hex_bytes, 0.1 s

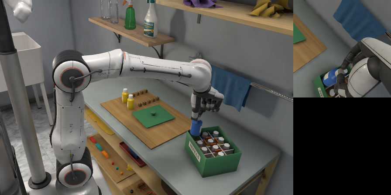R 251 590 878, 0 100 0, 59 0 81, 6, tips 25 47 155, 25 85 157, 9 64 89, -15 61 79, -31 59 72. Base. Camera 787, 2 50 87, 100 -4 0

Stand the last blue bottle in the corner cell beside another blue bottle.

8017FF8A8800800800FFF800800800800800800800800800800800800800800800800800800
